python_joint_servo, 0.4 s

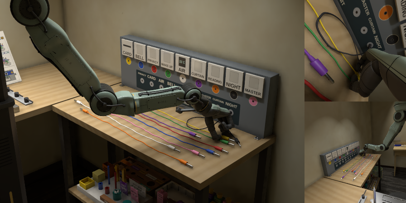R joints 25 26 68 3 -50 -43, 716 -300 802, 6 -44 -90, 99 14 0, 7, tips 22 37 129, 24 75 130, 8 52 89, -13 48 80. Torso joints 666. Camera -502 -1263 1620, 60 70 -39, 76 -66 0
arm.servo_j([0.437, 0.453, 1.183, 0.045, -0.866, -0.746])
arm.gripper.move(0.007)
arm.move_thumb(0.022, 0.037, 0.129)
arm.move_index(0.024, 0.075, 0.130)
arm.move_middle(0.008, 0.052, 0.089)
arm.move_ring(-0.013, 0.048, 0.080)
torso.move(0.666)

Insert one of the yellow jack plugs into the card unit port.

arm.servo_j([0.433, 0.450, 1.184, 0.037, -0.868, -0.740])
arm.gripper.move(0.000)
arm.move_thumb(0.022, 0.042, 0.129)
arm.move_index(0.025, 0.069, 0.131)
arm.move_middle(0.008, 0.052, 0.090)
